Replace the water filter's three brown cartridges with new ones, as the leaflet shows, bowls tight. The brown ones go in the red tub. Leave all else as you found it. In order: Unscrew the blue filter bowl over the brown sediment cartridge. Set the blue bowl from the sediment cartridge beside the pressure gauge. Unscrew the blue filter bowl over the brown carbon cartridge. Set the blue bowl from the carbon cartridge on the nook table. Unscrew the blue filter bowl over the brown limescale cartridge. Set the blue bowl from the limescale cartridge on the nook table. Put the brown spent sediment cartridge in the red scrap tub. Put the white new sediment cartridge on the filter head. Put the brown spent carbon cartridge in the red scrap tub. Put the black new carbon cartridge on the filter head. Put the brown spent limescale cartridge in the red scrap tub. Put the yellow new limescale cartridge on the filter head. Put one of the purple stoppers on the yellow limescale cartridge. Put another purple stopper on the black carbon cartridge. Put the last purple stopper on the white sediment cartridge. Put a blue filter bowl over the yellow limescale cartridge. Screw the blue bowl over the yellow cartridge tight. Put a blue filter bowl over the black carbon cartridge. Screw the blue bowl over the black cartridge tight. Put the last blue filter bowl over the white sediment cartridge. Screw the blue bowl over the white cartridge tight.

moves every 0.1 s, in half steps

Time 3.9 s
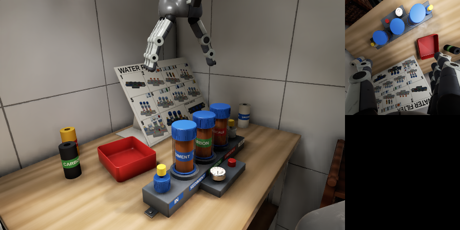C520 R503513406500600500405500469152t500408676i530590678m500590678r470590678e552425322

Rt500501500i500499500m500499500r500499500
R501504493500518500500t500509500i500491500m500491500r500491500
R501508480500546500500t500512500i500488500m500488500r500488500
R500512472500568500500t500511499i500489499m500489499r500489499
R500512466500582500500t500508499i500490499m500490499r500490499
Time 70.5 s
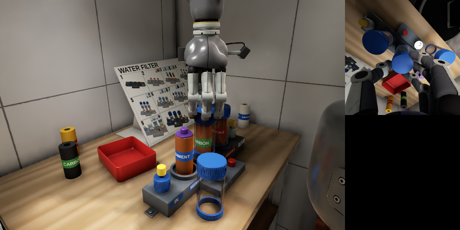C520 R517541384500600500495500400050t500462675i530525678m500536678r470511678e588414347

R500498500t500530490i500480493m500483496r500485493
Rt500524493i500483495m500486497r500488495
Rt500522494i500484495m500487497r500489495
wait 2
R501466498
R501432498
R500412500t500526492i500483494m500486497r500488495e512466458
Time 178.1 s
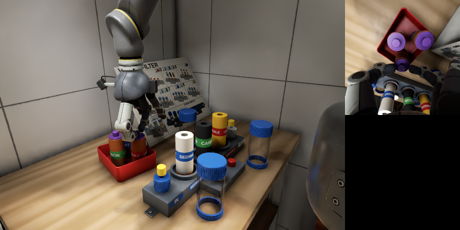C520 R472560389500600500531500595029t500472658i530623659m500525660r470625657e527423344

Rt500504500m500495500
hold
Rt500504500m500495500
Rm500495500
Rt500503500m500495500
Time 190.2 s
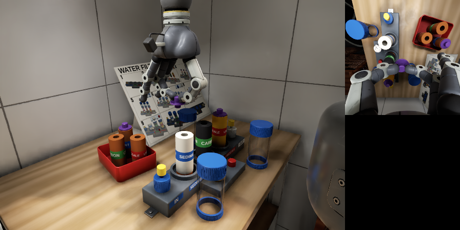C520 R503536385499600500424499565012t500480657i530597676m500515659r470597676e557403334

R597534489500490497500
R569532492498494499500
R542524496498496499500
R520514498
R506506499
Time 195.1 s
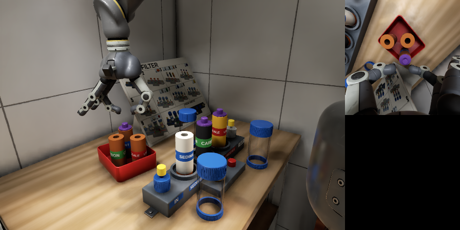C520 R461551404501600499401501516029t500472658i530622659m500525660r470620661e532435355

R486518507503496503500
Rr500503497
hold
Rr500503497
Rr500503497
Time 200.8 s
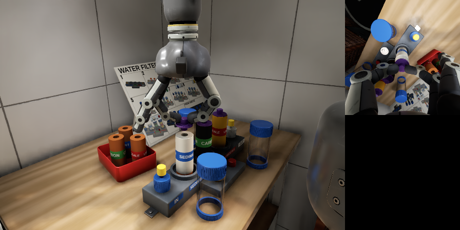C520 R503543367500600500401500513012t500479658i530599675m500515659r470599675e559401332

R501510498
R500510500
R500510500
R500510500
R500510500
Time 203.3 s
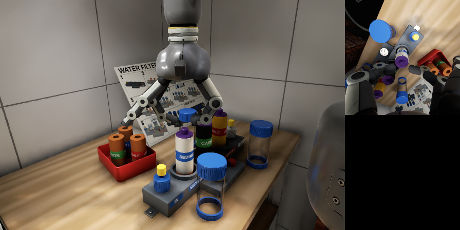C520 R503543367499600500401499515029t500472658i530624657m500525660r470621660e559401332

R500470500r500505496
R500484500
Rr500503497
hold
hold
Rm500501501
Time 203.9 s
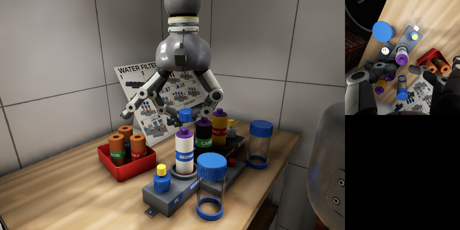C520 R503540367500600500401500515029t500472658i530624657m500525660r470625657e560399329

Rt500493507i500496503m500508507r500495504
Rt500475519i500485511m500528518r500484512
Rt500451520i500474517m500550519r500473518
Rt500446512i500472517m500555510r500472517
Rt500461502i500480511r500480511
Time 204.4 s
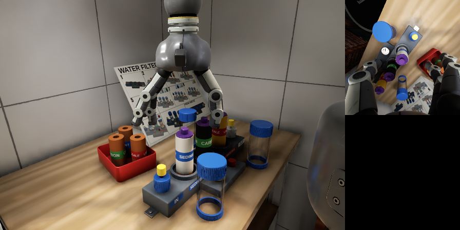C520 R503540367500600500401500515134t500422680i530597675m500580681r470598675e560400329

Rt500478496m500518497
Rt500490497
hold
R501498506t500502499i500495500m500497499r500495500
R504484524500498500500t500511500i500487500m500489500r500487500
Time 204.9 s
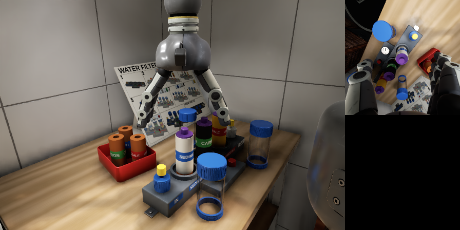C520 R503539368500600500401500515152t500411677i530588678m500587679r470588679e560400329

R506470546m500489500
R507464576500496500500t500509499i500489499m500489499r500490499
R511468600500492500500t500507499i500489499m500490499r500489499
R512482611500492500500t500507500i500488500m500489500r500489500
R514498615500492500500t500506499i500487500m500488500r500488500
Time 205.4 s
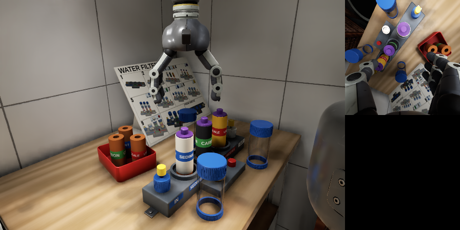C520 R506532393500600500400500509121t500424676i530568678m500569678r470569678e564404336

R512516614500492500500t500507499i500487500m500488500r500487500
R512530608501492498500t500508499i500487500m500488500r500488500
R509540590503494500500t500509500i500487500m500488500r500488500
R506544568502496501500t500510500i500487500m500488500r500488500
R506538546t500510500i500495500m500489500r500489500
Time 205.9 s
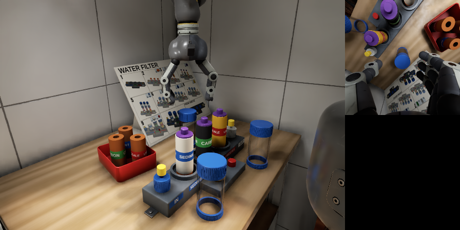C520 R509541417500600498400500503092t500435676i530548678m500550678r470550678e563419353

R503528528503498500500t500511500i500495500m500495500r500495500
R501514511t500511500i500497500m500496500r500496500
R500504503t500511500
R500500500t500510500
Rt500502500i500497500m500497500r500497500
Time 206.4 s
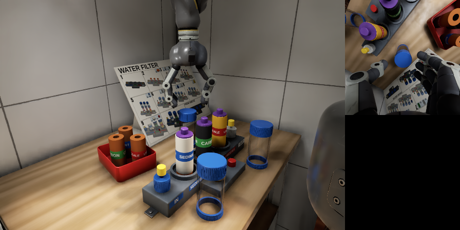C520 R509544420500600500400500502072t500450676i530545678m500545678r470545678e563423356

Rt500502500i500499500m500499500r500499500
Rt500502500i500499500m500499500r500499500
R500500500t500507500i500498500m500497500r500497500
Rt500501500i500499500m500499500r500499500
R500502500t500501500i500501500m500501500r500501500
R497518503
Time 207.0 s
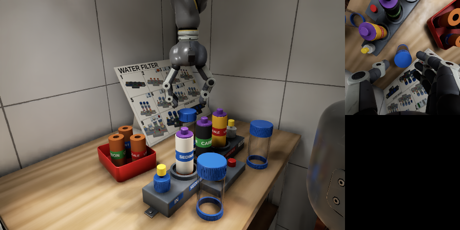C520 R509544420500600500400500502067t500453676i530543678m500543678r470543678e563423356

R496532505e500522516
R497540503
R500540500
R498528499
R498516499t500504500i500496500m500496500r500496500
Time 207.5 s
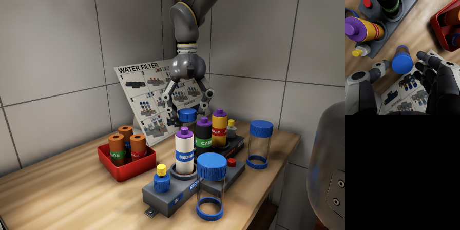C520 R508554421500600500400500502068t500453676i530544678m500544678r470544678e562428360

R500506500502498501500t500505500i500495500m500495500r500495500
R501502498500496500500t500505500m500495500r500495500
R500500500500496500500t500505500i500495500m500495500r500495500
Rt500505500i500495500m500495500r500495500
Rt500505500i500495500m500495500r500495500
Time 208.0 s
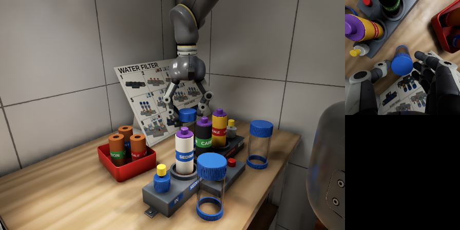C520 R508555421500600500400500500056t500459676i530538678m500538678r470537678e562429360

Rt500501500i500495500m500499500r500495500
Rt500499500i500495500r500495500
Ri500495500r500495500
Ri500495500r500495500
Ri500495500r500495500
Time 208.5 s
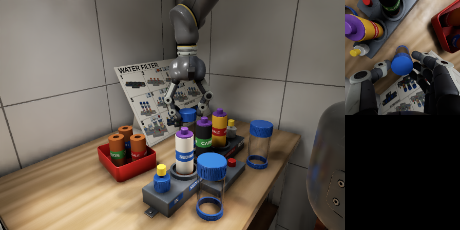C520 R508555421500600500400500500056t500458676i530531678m500538678r470530678e562429360

Ri500495500r500495500
Ri500495500r500495500
Ri500495500r500495500
Ri500495500r500495500
Ri500495500r500495500
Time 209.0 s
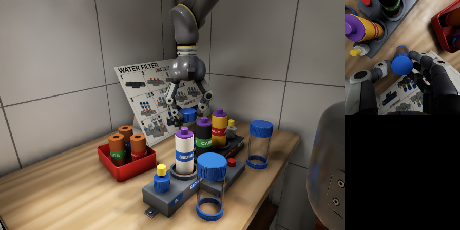C520 R508555421500600500400500500056t500458676i530523678m500538678r470523678e562429360

Ri500495500r500499500
Ri500495500
Ri500501500r500499500
Rt500513497i500495498m500493499r500493498
Rt500525493i500489495m500487497r500487495
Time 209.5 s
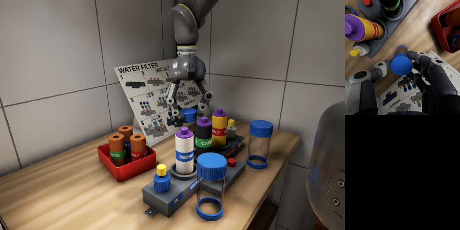C520 R508555421500600500400500500055t500459676i530520678m500537678r470522678e562429360

Rt500534488i500483493m500482495r500482493
Rt500532489
R500494500t500532490m500481496r500482494
R500466500500496500500t500531490i500485495
R503432500500490500500m500481495
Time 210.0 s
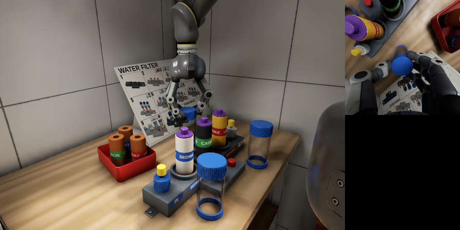C520 R508552421500600500400500499051t500462675i530518677m500536678r470521678e562427359

R504400498500478500500r500482493
R504382495500466500500
R508372494500454500500
R513374487498444499500
R525382476498436499500
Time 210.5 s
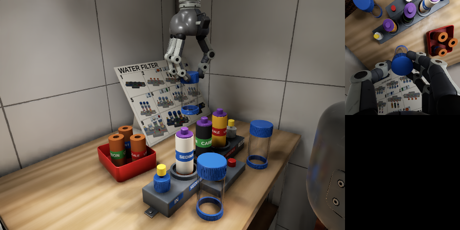C520 R510520419500600501407500463051t500462675i530518677m500536678r470521678e568413348

R536396465498432499500e542454449
R551428454498434499500
R562464447497436500500
R562504444497442500500
R557530446498448499500
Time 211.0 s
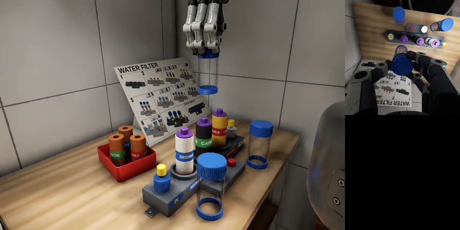C520 R524505406499600500445500416051t500462675i530518677m500536678r470521678e580401332

R543538460498464499500
R525532476498480499500
R510518490500490500500
hold
hold
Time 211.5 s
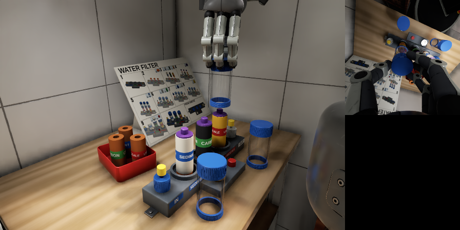C520 R530512400500600500463500407051t500462675i530518677m500536678r470521678e583400328

R500500500
hold
hold
hold
R502506501496500502500
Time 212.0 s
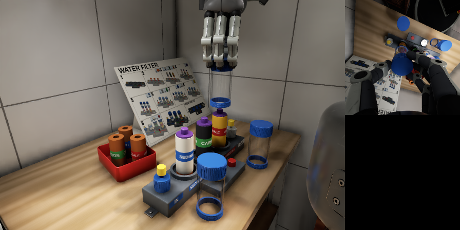C520 R530512400500600500463500407051t500462675i530518677m500536678r470521678e583400329

R503512500493500502500
R504522501496500502500
R500530500
R498538499
R500548500
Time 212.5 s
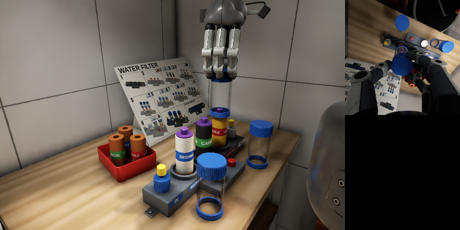C520 R531521400499600497463497407051t500462675i530518677m500536678r470521678e585403333

R500556500
R500562500
R500562500
R501560498
R501548498
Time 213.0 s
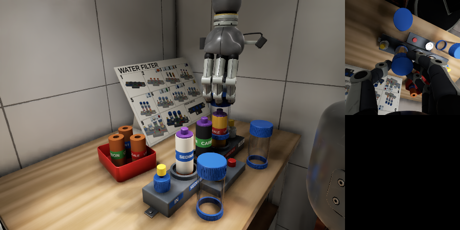C520 R531538400499600497463497407051t500462675i530518677m500536678r470521678e585409342

R498532499
R500522500
R500516500
R500510500
R501506498500504500500
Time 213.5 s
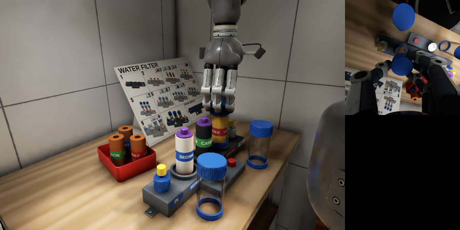C520 R531543400498600497463497407051t500462675i530518677m500536678r470521678e584412345

R500504497500528500500
R500504497499556502500
R500504497499580502500
R500504497498596499500
R500502497498602499500e475488490
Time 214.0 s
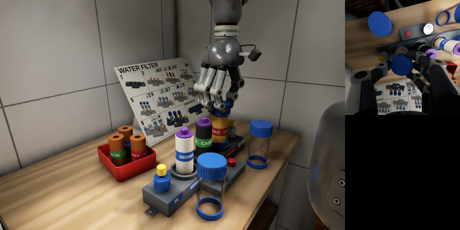C520 R530543400497600499413497451051t500461675i530518677m500536678r470520678e580409343

R500502497500604500500
R500502497499604502500
R498502499499604502500
R498502499500604500500
R500502497500604500500
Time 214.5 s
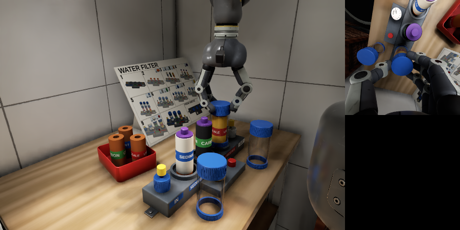C520 R530543400497600502411497546051t500462675i530518677m500536678r470520678e571406339

R498502499500604500500
R498502499500606500500
R498502499500608500500
R498502499500610500500
R498502499500610500500
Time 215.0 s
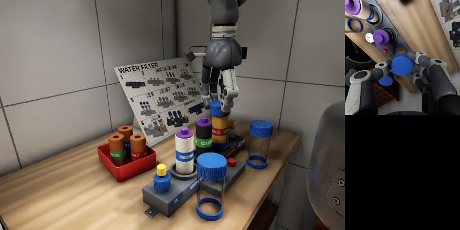C520 R530543401500600503493497600051t500462675i530518677m500536678r470521678e560404336

R498502499500608500500
R500502497500608500500
R500502497500608500500t500531491i500487496m500480495r500481493e471502494
R500502497500608500500
R501502498500610500500
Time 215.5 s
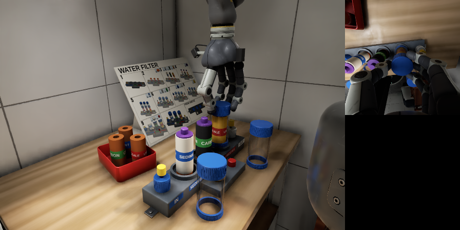C520 R530543401502600501582497557051t500462675i530518678m500536678r470520678e551404334

R500502497498610499500
R500502497498608499500
R500502497500608500500
R500502497500608500500
R500502497498610499500
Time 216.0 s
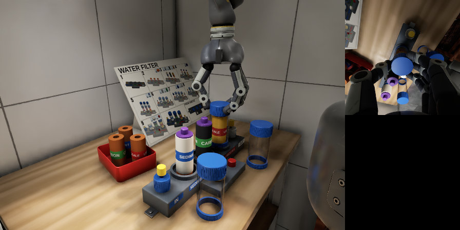C520 R531543401502600498590497457051t500461675i530518678m500536678r470520678e542405332

R500502497498608499500
R498502499500578500500
R498502499500534500500e494502501
hold
hold
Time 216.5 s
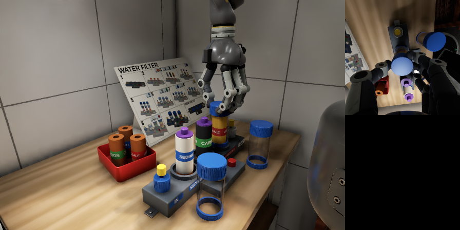C520 R531543400501600498562497421051t500461675i530518678m500536678r470520678e538406331

R500500500500500500500
hold
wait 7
R500500500500502500500t500521495i500491497m500487497r500487496
R498502499498504499500t500505499i500498499m500497499r500497499
Rt500499500i500501500m500501500r500501500
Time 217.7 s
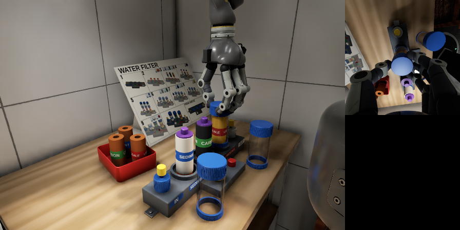C520 R531543400502600497560497420053t500460675i530519678m500537678r470521678e537406331

R498500499499500502500t500498500i500502500m500502500r500502500
R498486499503490503500t500497500i500503500m500503500r500503500
R498474499505474504500t500495500i500507500m500505500r500507500
R500472497503440503500t500490500i500518500m500509500r500518499
R498484499502408501500t500493500i500522499m500506500r500519499
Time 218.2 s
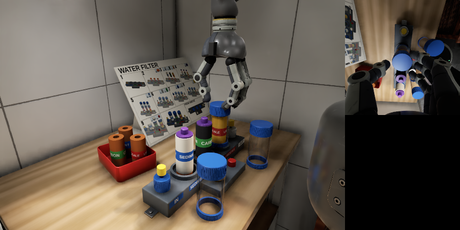C520 R530539400500600500584500445067t500453675i530531678m500544678r470534678e541403328

R502494501500396500500t500498501i500517500m500501500r500513500
R502498501500394500500t500503500i500507500m500497500r500505500
R500500500500394500500t500504500
R500500500500394500500
R500500500499394502500
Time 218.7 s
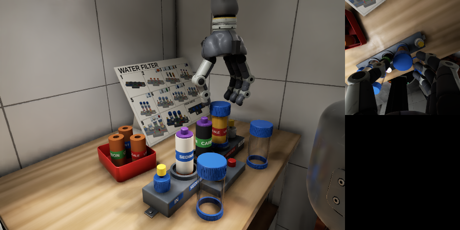C520 R530538400500600500590500544064t500455676i530542678m500543678r470542678e549402330

R500500500499394502500
R500500500500394500500
R500500500500394500500
R501500498500394500500
R501500498500394500500e534502512
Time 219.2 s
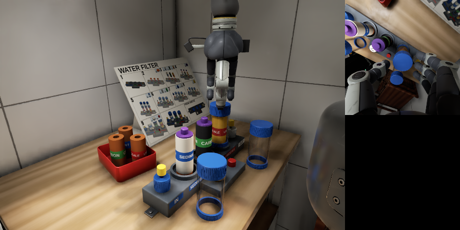C520 R530538400500600500509500600064t500455676i530542678m500542678r470542678e557402333

R500500500500394500500
R502500501500394500500
R500500500500394500500
R500500500499394502500
R500500500499394502500
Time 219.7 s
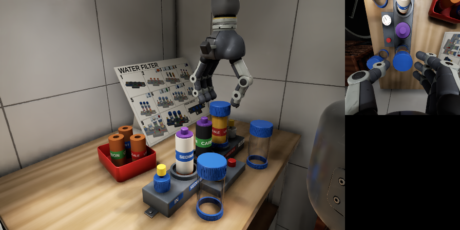C520 R530538400500600500419500558064t500455676i530542678m500542678r470542678e566403336

R500500500500394500500
R500500500500394500500
R500500500500394500500
R502500501500394500500
R500502500500394500500
